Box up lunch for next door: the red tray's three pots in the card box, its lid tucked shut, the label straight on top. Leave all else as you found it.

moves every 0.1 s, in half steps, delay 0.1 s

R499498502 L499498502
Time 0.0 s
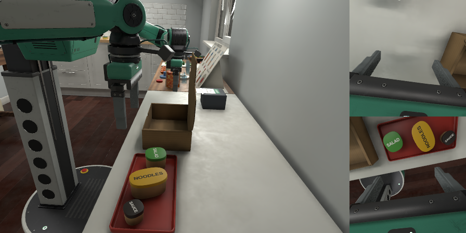C524 R475555364499600500495500400110e400502310 L504571484499600500494499400110e485525575

B499497501
B495490503
B490480507
B485469510
B481459513
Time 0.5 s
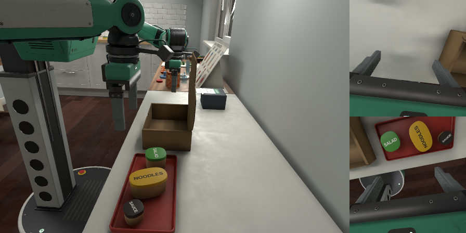C524 R474555361499600500496500400110e400502306 L501571481499600499496499400110e482525572

B478452515
R497500497 B475446517
B473441519
B472438520
B472437520
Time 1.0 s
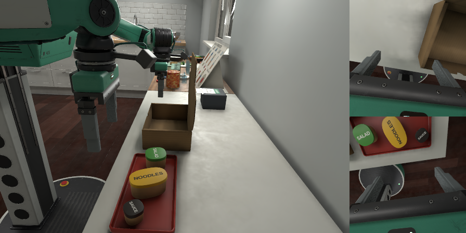C524 R467555339499600500502500400110e396501282 L487571461499600499502499400110e463525553

B472438519
B473440519
B475445518
B477452516
B481459513
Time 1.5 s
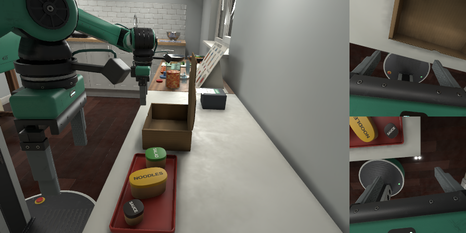C524 R461555314499600500509500400110e394502253 L472571437499600500508500400110e442525527

B485468510
B490478507
B495489504
hold
hold
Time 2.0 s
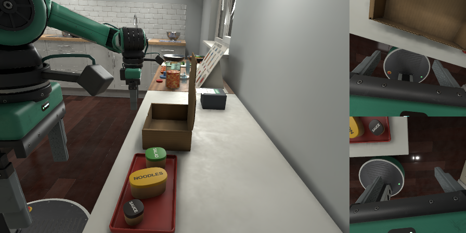C524 R459555305499600500512500401110e394502239 L467571428499600500511500401110e432525515

hold
hold
hold
hold
hold
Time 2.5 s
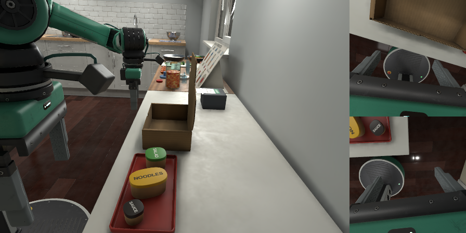C524 R459555305499600500512500401110e394501239 L467571428499600500511500401110e432525515

hold
hold
L497498500
R499500504
R499504510503498500500
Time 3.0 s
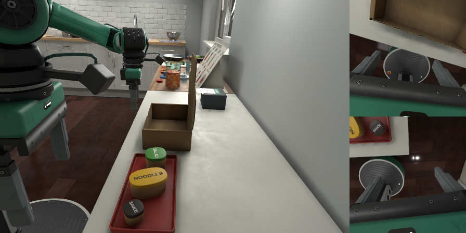C524 R459555305499600500512500401110e394502239 L467571428499600500511500401110e432525515

R503506515504496501500e510510503
R503508518506496502500e515508504
R505510522507496501500e518510507
R505514528507494501500e520512507
R507512532507494501500e524516509
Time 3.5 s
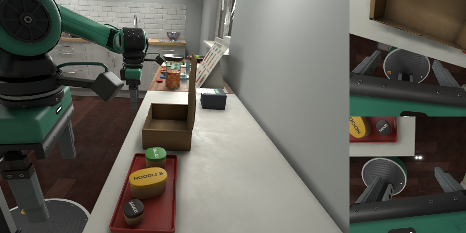C524 R460558309498600505515505401110e396503240 L467571428499600500511500401110e432526515

R510514535507492501500e528516510
R512516539510490501500e529512512
R512516542510490501500e534508513
R511514543507490501500e538504514
R512514544507488501500e541506516
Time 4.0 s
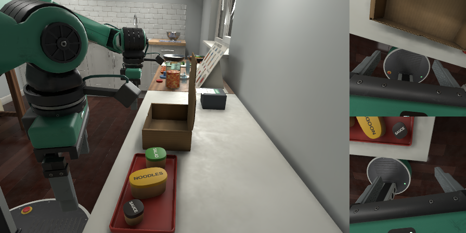C524 R464563319496599512523513403110e403506242 L467571428499600500511500401110e432525515

R514514546507488501500e544502519
R514514543506488500500e544496519
R515512541504486498500e546484517
R515510538503486500500e547482519
R516510534501486498500e549478523
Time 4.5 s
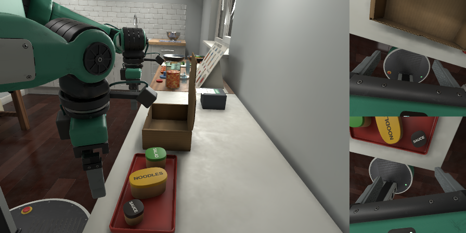C524 R468567329494598516534517408110e414505246 L467571428499600500511500401110e432525515

R515510528498488499500e544472519
R515508523497488497500e543468520
R517506517497488497500e542466522
R518504510495490496500e537462521
R519502503494492498500e534460521
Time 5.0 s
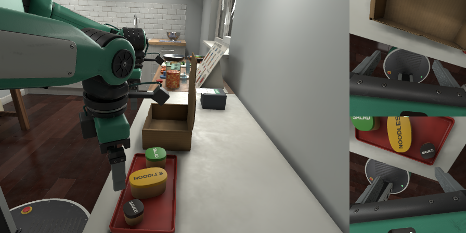C524 R473569335494599514544516412110e425497251 L467571428499600500511500401110e432525515

R518500497493492496500e530456517
R519500493493492496500e527456518 Le503502497
R519498487491494495500e523456516 Le501504498
R519494484491496495500e518456515
R517494483493496496500e517460517
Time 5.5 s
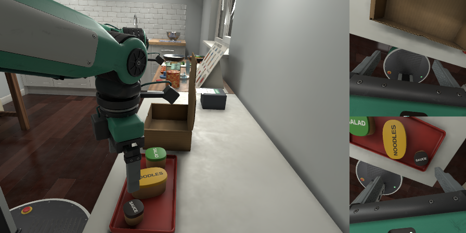C524 R478570333496600507550508414110e431486255 L467571428499600500511500401110e432525515

R515494482493498496500e512464513
R515494482493498496500e511468512
R513494485495498496500e508472509
R509494486495500496500e505478507
R505494488e503482505
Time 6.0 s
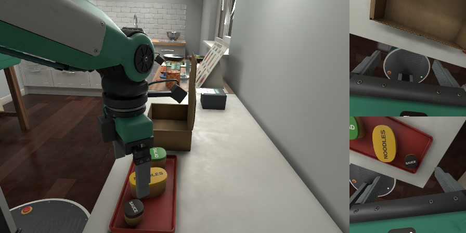C524 R483569329499600502552502415110e434477258 L467571428499600500511500401110e432525515

R502496494
R501496498498500499500
hold
hold
hold
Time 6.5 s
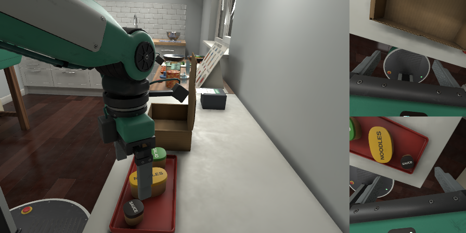C524 R483569327500600500552500414110e434474258 L467571428499600500511500401110e432525515

hold
R496496502
hold
R496496502
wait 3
R499514502500500500460e507514504 L524482528498504499460
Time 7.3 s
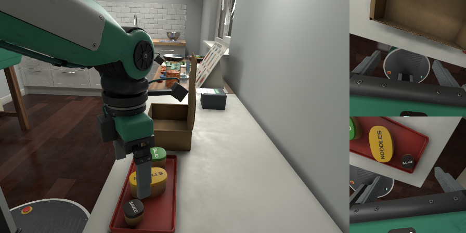C524 R483568327500600500552500414110e433474258 L467571428499600500511500401110e432525515

R499530502500500500460e509530502 L549466557497508497460
R497538503499500502464e512532505 L566456577496510499460
R497534503e509530502 L569454579496512499480
R499520502 L571454578496512499500
L569452576495512496500
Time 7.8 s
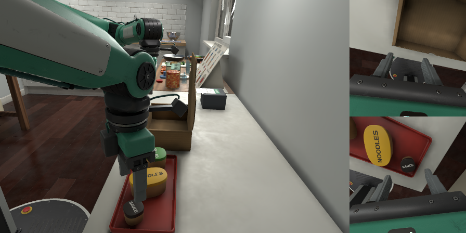C524 R483576327499600500552500414070e435480258 L482562443500600496503496400061e430519522

R497498500 L568454578495512496500
L568452578497512497500
L569456576496512499500
L570454575496512499500
L571454578497512497500
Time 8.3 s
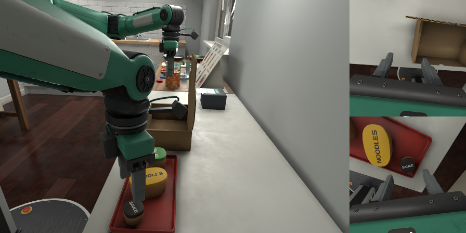C524 R483576327500600500552500414062e435481258 L501551463501600492492492401061e428511526

L568454575497512497500
L564458572497510497500
L558460565497510497500
L533474541
L510490516
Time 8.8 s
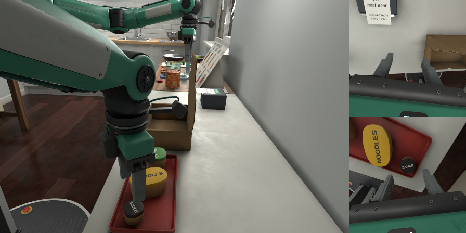C524 R483576327500600500552500414062e435481258 L518540481501599488482489402061e432503525

L499498502
hold
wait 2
L496498499
R498498499
hold
